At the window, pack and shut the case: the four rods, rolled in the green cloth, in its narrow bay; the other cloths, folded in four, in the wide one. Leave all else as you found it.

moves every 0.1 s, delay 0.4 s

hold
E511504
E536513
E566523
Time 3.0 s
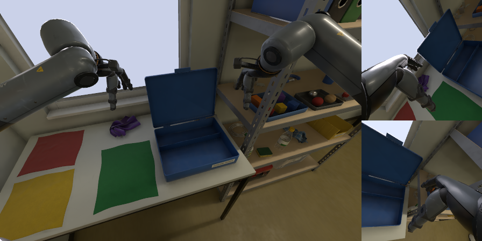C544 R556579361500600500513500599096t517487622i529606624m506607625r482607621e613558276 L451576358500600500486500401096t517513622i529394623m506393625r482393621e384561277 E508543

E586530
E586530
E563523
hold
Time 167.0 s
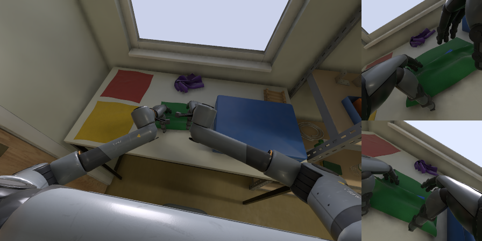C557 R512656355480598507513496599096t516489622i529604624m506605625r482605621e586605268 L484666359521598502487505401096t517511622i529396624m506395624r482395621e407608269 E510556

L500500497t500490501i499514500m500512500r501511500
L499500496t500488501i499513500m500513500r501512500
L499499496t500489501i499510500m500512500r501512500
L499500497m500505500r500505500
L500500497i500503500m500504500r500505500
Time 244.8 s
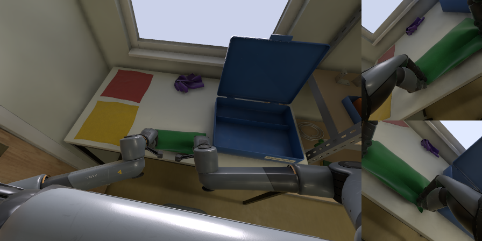C557 R520667315500600498512502599000t516543623i524550625m506547624r487547621e601595266 L471666325499600498482498402000t515462624i524448625m506450626r487453621e392597255 E510556

hold
hold
hold
R500500500t504522490i499487494m500497497r500503500
Rt502505497i500503500m500509501r499508500
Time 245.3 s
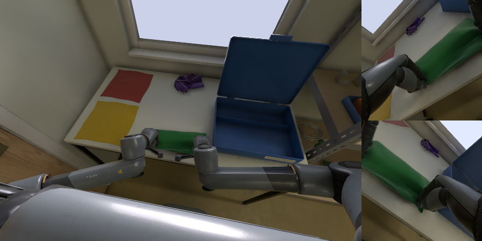C557 R520667316500600498512502599000t516543623i524550625m506547624r487547621e601595266 L471666325500600498482498402000t515462624i524448625m506450626r487453621e392597256 E510556

R500499501t501483501i501515501m500518502r498525502
R500498501t501481501i502521500m500526503r498519500
R500496502t500478501i502519500m500518500r499512500
R500495503i501512499m500510499r499507499
R500496504i500504499
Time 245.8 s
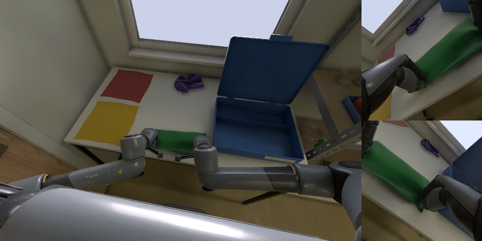C557 R520667315500600498512502599000t516544623i524552625m506549624r487550621e601595266 L471666325499600498482498402000t515462624i524448625m506450626r487453621e392597256 E510556

R500497505500501500500
R500498505
R500499504
R500500503
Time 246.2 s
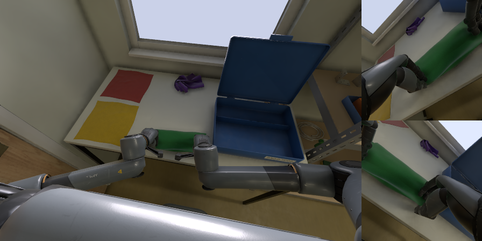C557 R520665316500600498512502599033t517523624i526572625m506572625r485569622e602594266 L471666325499600498482498402000t515462624i524448625m506450626r487453621e392597256 E510556

R500500503
hold
hold
hold
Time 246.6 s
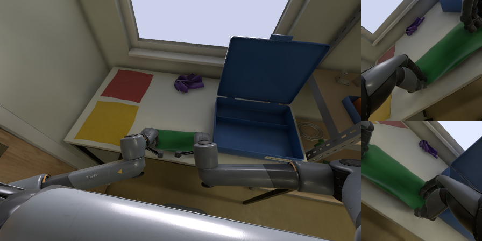C557 R520664318500600498513502599036t516520624i526573624m506573625r485573621e601594267 L471666325499600498482498402000t515462624i524448625m506450626r487453621e392597256 E510556

hold
R500501500
R499501500
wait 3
R500501501
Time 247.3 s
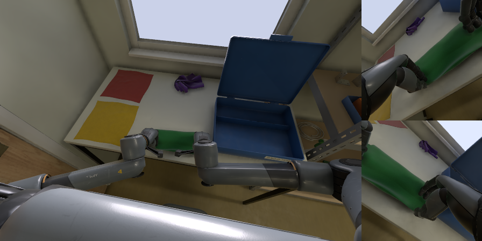C557 R520665318500600498513502599036t516520624i526573624m506573625r485573621e601594267 L471666325499600498482498402000t515462624i524448625m506450626r487453621e392597256 E510556

hold
R500502501
R500503502501500500500
R501504502
R501504502
R501504502
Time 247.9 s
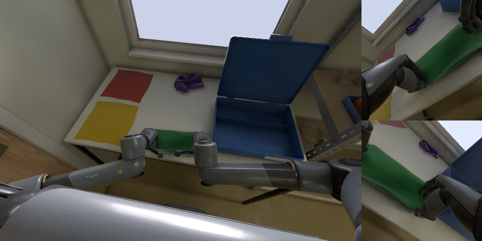C557 R520665318500600498513502599036t516520624i526573624m506573625r485573621e601594267 L471666325499600498482498402000t515462624i524448625m506450626r487453621e392597256 E510556

R500503501500499501500
R500502501
R500501501500500500500
hold
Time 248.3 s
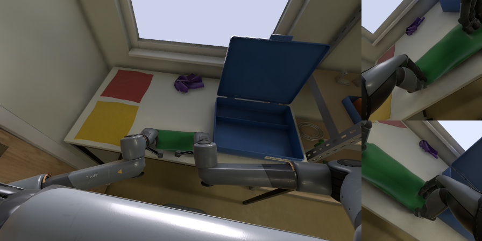C557 R520666319500600499513501599036t516520624i526573624m506573625r485573621e601595267 L471666325499600498482498402000t515462624i524448625m506450626r487453621e392597256 E510556

Ri500501501
hold
R500501500
R500502500
